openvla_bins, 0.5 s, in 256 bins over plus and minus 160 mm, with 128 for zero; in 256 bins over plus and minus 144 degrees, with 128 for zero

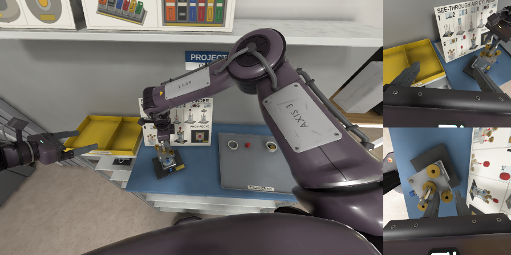R -119 70 632, 0 64 77, -7 -76 64, 30. L -403 47 478, 42 -16 89, 86 39 -33, 110. Base. Camera 704, 0 -65 -76

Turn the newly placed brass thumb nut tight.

128 128 129 128 97 92 0 128 128 128 128 128 128 255 128 128 128
